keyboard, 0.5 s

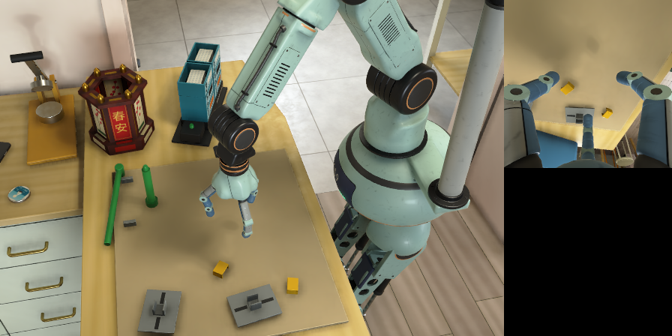R -31 920 785, 0 100 2, 99 0 -10, 95, tips 0 -56 146, 48 27 146, -48 28 147. Base. Camera 1046, 0 70 71, 100 -1 0

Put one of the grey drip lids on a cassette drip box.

> d20 f35 s114 q18
